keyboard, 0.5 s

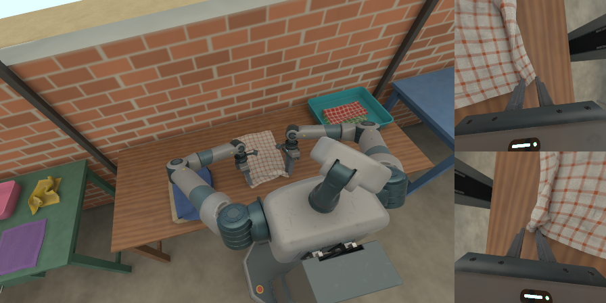R 239 1166 616, -3 91 -41, -26 39 88, 31. L 3 1167 561, 21 91 -35, 16 -39 -91, 28. Base. Camera 1198, -9 83 56, 99 11 0

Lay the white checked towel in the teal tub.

R> d6 r27 s28 i11 e2 j3 z12 L> d7 r28 s28 i11 q2 j2 z15
